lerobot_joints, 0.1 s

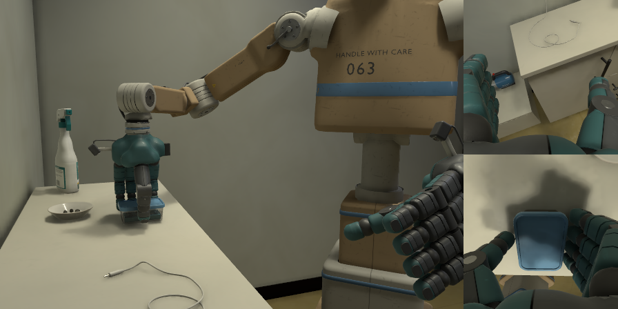R joints 0 58 98 59 -93 142, 384 -529 38, 0 1 -100, -70 -71 -1, 87, tips 0 -58 181, 43 55 184, 14 55 184, -14 55 184, -43 55 184. L joints 12 6 97 60 -65 21, 582 52 106, 51 -76 -40, -86 -47 -19, 156, tips 0 97 180, 43 -93 184, 14 -93 184, -14 -93 184, -43 -93 184. Torso joints 547. Camera 1162 86 302, -90 -42 -14, -42 91 0
{"right_j1.pos": -0.2, "right_j2.pos": 58.1, "right_j3.pos": 98.4, "right_j4.pos": 58.6, "right_j5.pos": -93.0, "right_j6.pos": 141.7, "right_grip.pos": 56, "right_thumb_x.pos": 0.0, "right_thumb_y.pos": -58.2, "right_thumb_z.pos": 180.6, "right_index_x.pos": 42.7, "right_index_y.pos": 54.6, "right_index_z.pos": 183.8, "right_middle_x.pos": 14.2, "right_middle_y.pos": 54.6, "right_middle_z.pos": 183.8, "right_ring_x.pos": -14.2, "right_ring_y.pos": 54.6, "right_ring_z.pos": 183.8, "right_little_x.pos": -42.7, "right_little_y.pos": 54.6, "right_little_z.pos": 183.8, "left_j1.pos": 11.6, "left_j2.pos": 6.2, "left_j3.pos": 96.5, "left_j4.pos": 59.7, "left_j5.pos": -65.1, "left_j6.pos": 21.3, "left_grip.pos": 100, "left_thumb_x.pos": 0.0, "left_thumb_y.pos": 97.1, "left_thumb_z.pos": 179.8, "left_index_x.pos": 42.7, "left_index_y.pos": -93.5, "left_index_z.pos": 183.6, "left_middle_x.pos": 14.2, "left_middle_y.pos": -93.5, "left_middle_z.pos": 183.6, "left_ring_x.pos": -14.2, "left_ring_y.pos": -93.5, "left_ring_z.pos": 183.6, "left_little_x.pos": -42.7, "left_little_y.pos": -93.5, "left_little_z.pos": 183.6, "t1.pos": 546.8}

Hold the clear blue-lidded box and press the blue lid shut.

{"right_j1.pos": -0.2, "right_j2.pos": 58.0, "right_j3.pos": 98.5, "right_j4.pos": 58.4, "right_j5.pos": -93.1, "right_j6.pos": 141.8, "right_grip.pos": 56, "right_thumb_x.pos": 0.0, "right_thumb_y.pos": -57.5, "right_thumb_z.pos": 180.6, "right_index_x.pos": 42.7, "right_index_y.pos": 53.9, "right_index_z.pos": 183.8, "right_middle_x.pos": 14.2, "right_middle_y.pos": 53.8, "right_middle_z.pos": 183.8, "right_ring_x.pos": -14.2, "right_ring_y.pos": 53.8, "right_ring_z.pos": 183.8, "right_little_x.pos": -42.7, "right_little_y.pos": 53.8, "right_little_z.pos": 183.8, "left_j1.pos": 11.6, "left_j2.pos": 6.2, "left_j3.pos": 96.5, "left_j4.pos": 59.7, "left_j5.pos": -65.1, "left_j6.pos": 21.3, "left_grip.pos": 100, "left_thumb_x.pos": 0.0, "left_thumb_y.pos": 96.9, "left_thumb_z.pos": 179.9, "left_index_x.pos": 42.7, "left_index_y.pos": -93.6, "left_index_z.pos": 183.2, "left_middle_x.pos": 14.2, "left_middle_y.pos": -93.6, "left_middle_z.pos": 183.2, "left_ring_x.pos": -14.2, "left_ring_y.pos": -93.6, "left_ring_z.pos": 183.2, "left_little_x.pos": -42.7, "left_little_y.pos": -93.6, "left_little_z.pos": 183.2, "t1.pos": 546.8}
